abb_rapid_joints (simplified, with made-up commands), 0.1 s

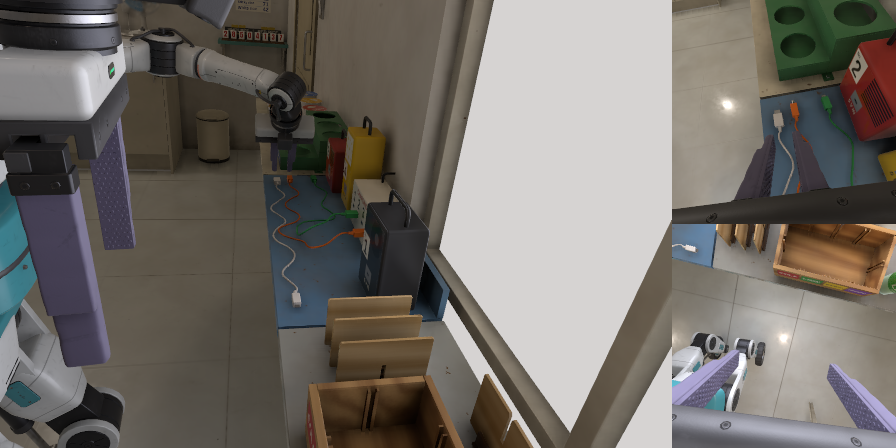R joints 152 76 -114 118 -59 115 -135, 301 -360 279, 0 0 -100, 0 -100 0, 128. L joints 91 41 -98 81 -118 102 121, 558 404 76, 7 56 -82, 99 -12 0, 26. Torso joints 348. Base. Camera 378 -673 488, 26 85 -46, 96 -25 8
T_ROB_R: MoveAbsJ [151.9,76.2,-113.9,117.5,-59.4,115.2,-134.7], v10, fine, tool0;
T_ROB_R: g_MoveTo 128.0;
T_ROB_L: MoveAbsJ [91.1,41.2,-97.9,80.5,-117.5,101.6,121.1], v10, fine, tool0;
T_ROB_L: g_MoveTo 25.8;
Set_torso [348.2];
Set_base [0.0,0.0,0.0];

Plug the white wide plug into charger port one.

T_ROB_L: MoveAbsJ [90.4,41.9,-98.2,79.3,-117.9,101.5,121.9], v150, fine, tool0;
Set_base [-0.1,0.0,0.0];
